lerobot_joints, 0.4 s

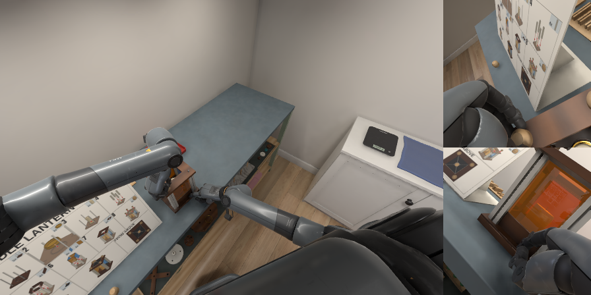R joints 2 25 -39 84 59 -19 -43, 486 -74 5, 22 25 -94, 64 69 34, 0, tips 35 77 94, 29 110 120, 6 40 65, -13 37 60. L joints 61 35 -77 98 75 -98 -158, 496 56 201, 18 -25 -95, 57 -76 31, 19, tips 17 -30 124, 25 -65 125, 6 -65 124, -14 -43 56. Torso joints 897. Base. Camera 120 -27 799, 61 -23 -76, -35 -94 0
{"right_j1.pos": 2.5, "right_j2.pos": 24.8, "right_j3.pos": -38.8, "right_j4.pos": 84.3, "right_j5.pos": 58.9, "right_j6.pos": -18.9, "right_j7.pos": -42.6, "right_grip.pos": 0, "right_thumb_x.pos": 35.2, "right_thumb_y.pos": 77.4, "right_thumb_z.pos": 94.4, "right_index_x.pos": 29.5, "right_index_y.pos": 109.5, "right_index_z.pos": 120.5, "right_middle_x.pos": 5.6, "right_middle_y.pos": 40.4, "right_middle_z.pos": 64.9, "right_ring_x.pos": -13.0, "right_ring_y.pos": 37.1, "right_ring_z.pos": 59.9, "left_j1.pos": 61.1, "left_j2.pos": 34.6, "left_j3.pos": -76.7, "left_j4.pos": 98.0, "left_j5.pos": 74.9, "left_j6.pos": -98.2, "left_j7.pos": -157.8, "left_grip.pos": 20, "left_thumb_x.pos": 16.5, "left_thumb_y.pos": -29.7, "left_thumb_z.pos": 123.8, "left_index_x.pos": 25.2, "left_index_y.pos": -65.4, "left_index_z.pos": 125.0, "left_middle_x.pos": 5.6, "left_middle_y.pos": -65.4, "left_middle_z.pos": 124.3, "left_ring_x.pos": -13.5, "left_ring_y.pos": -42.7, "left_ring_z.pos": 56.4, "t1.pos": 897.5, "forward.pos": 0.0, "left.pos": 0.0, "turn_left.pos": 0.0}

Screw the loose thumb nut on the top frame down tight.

{"right_j1.pos": 2.7, "right_j2.pos": 23.9, "right_j3.pos": -38.5, "right_j4.pos": 82.8, "right_j5.pos": 56.6, "right_j6.pos": -20.1, "right_j7.pos": -41.4, "right_grip.pos": 0, "right_thumb_x.pos": 35.2, "right_thumb_y.pos": 77.3, "right_thumb_z.pos": 94.4, "right_index_x.pos": 28.5, "right_index_y.pos": 97.5, "right_index_z.pos": 124.4, "right_middle_x.pos": 5.6, "right_middle_y.pos": 40.4, "right_middle_z.pos": 64.8, "right_ring_x.pos": -12.7, "right_ring_y.pos": 37.1, "right_ring_z.pos": 59.8, "left_j1.pos": 58.6, "left_j2.pos": 33.6, "left_j3.pos": -72.0, "left_j4.pos": 95.3, "left_j5.pos": 78.3, "left_j6.pos": -98.0, "left_j7.pos": -139.8, "left_grip.pos": 28, "left_thumb_x.pos": 16.3, "left_thumb_y.pos": -24.4, "left_thumb_z.pos": 123.8, "left_index_x.pos": 25.3, "left_index_y.pos": -70.2, "left_index_z.pos": 125.0, "left_middle_x.pos": 5.6, "left_middle_y.pos": -70.6, "left_middle_z.pos": 124.3, "left_ring_x.pos": -13.5, "left_ring_y.pos": -41.7, "left_ring_z.pos": 57.4, "t1.pos": 897.0, "forward.pos": 0.0, "left.pos": 0.0, "turn_left.pos": 0.0}
